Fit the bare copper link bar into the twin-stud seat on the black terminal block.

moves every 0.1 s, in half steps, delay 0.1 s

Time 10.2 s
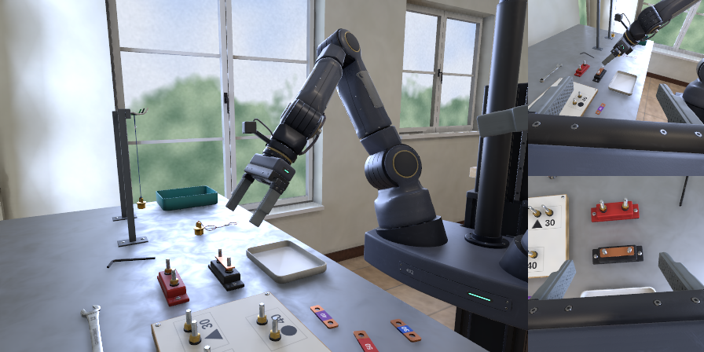C510 R489548411446579471452500588110e551458485 L564502342433523570571497570110e653458353

hold
R502498501
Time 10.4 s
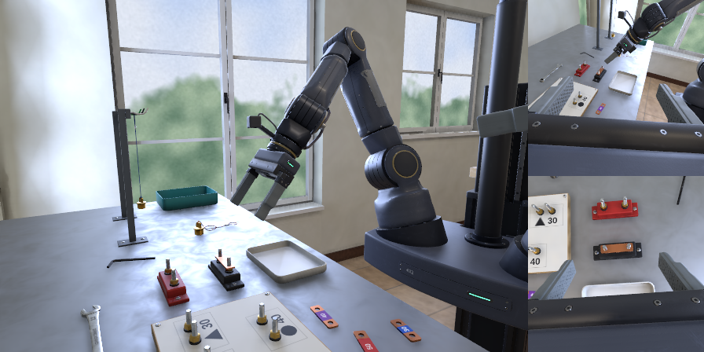C510 R490546411447579471452500588110e554457486 L564502342433523570571497570110e653458353

hold
hold
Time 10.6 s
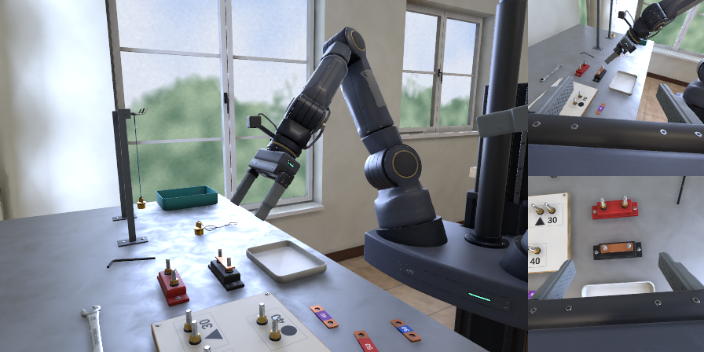C510 R490546411447580471452500588110e554457486 L563503342433523570571497570110e653458353

hold
hold
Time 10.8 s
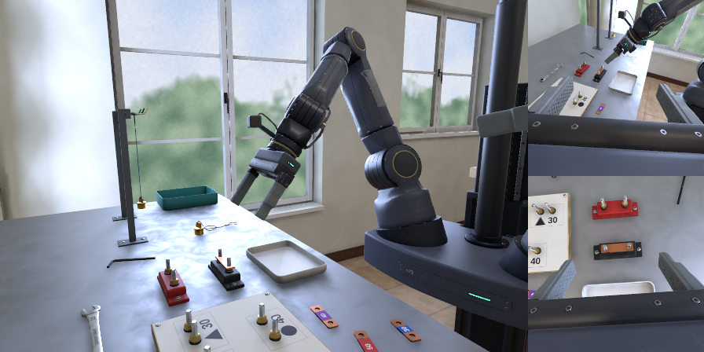C510 R491546411447580471452500588110e554457486 L564502342433523570571497570110e653458353

hold
hold
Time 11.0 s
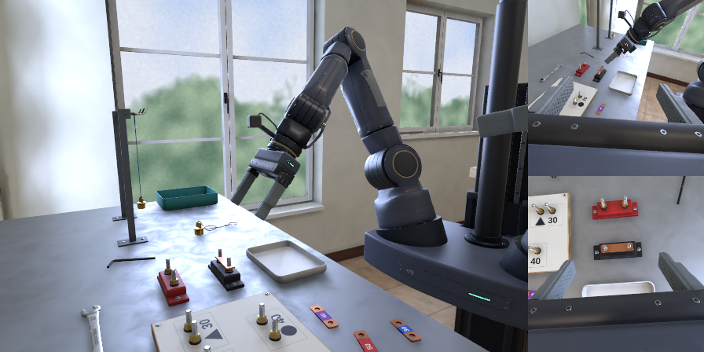C510 R490546411447580471452500588110e554457486 L564502342433523570571497570110e653458353

hold
hold
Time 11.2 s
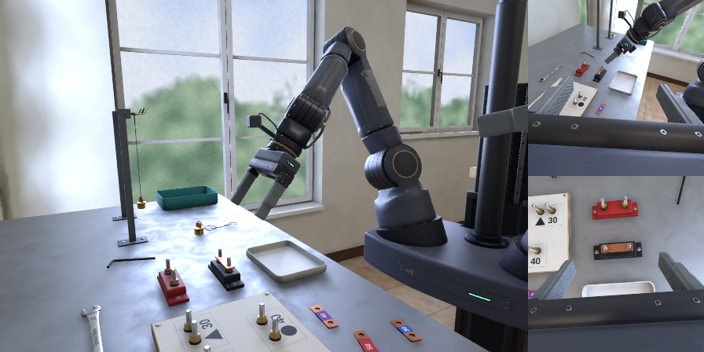C510 R490546411447580471452500588110e554457486 L564502342433523570571497570110e653458353

done
